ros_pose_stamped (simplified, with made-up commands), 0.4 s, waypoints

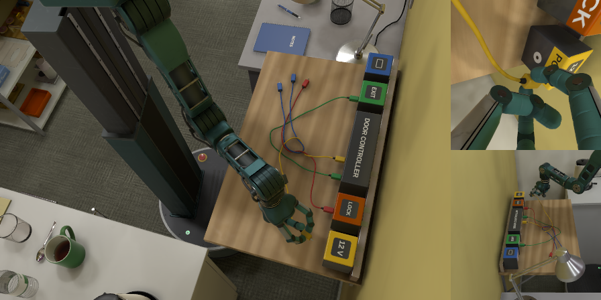R 451 -329 92, 57 -31 -76, 67 -36 65, 23, tips 0 29 107, 13 8 151, -13 8 151. Base. Camera 467 -626 1207, -21 41 -89, 98 15 -16
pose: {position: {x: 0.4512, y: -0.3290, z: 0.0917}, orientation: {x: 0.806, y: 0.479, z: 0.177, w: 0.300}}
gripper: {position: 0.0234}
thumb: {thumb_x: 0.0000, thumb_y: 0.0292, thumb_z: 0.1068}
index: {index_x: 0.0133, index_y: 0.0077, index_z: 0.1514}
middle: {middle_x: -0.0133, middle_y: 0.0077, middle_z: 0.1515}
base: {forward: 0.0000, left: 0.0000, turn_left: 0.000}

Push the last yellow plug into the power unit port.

pose: {position: {x: 0.4699, y: -0.3468, z: 0.0669}, orientation: {x: 0.725, y: 0.601, z: 0.213, w: 0.261}}
gripper: {position: 0.0085}
index: {index_x: 0.0028, index_y: 0.0017, index_z: 0.1461}
middle: {middle_x: -0.0025, middle_y: 0.0011, middle_z: 0.1457}
base: {forward: -0.0001, left: 0.0000, turn_left: 0.000}
